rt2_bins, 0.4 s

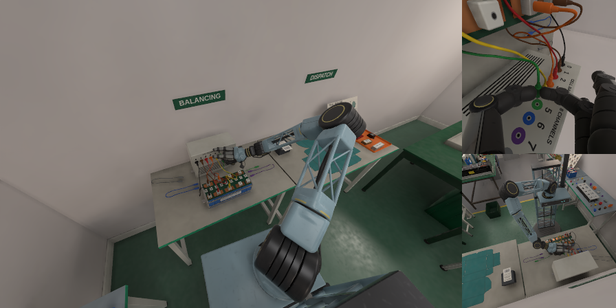R 722 -7 171, 34 83 -44, -2 48 88, 4, tips 0 -16 159, 30 102 173, 0 11 161, -30 94 177. Camera 17 177 955, 67 -23 -71, -33 -94 0

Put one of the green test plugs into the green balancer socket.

0 148 129 128 128 126 130 255 128 128 128 128 126 129 128 128 128 128 128 128
